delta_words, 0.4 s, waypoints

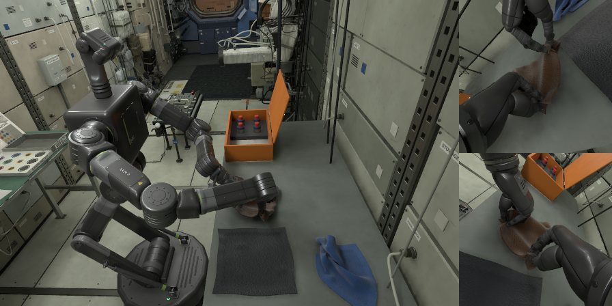R 66 727 723, 0 100 0, 16 0 99, 0, tips 13 35 125, 23 50 125, 8 51 127, -10 43 56, -22 42 51. L -15 779 812, 4 100 0, -100 4 -2, 2, tips 16 -33 126, 27 -48 125, 7 -51 126, -10 -43 56, -22 -42 51. Base. Camera 797, -4 55 84, 100 7 0

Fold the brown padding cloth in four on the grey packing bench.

R right 0 close 1t505526489i498489495m497486492r499500500l500500500 L left 1 down 3 away 1 tipaway 0 close 2t502470489i493512495m498514492r499500501l500500500 B500500500
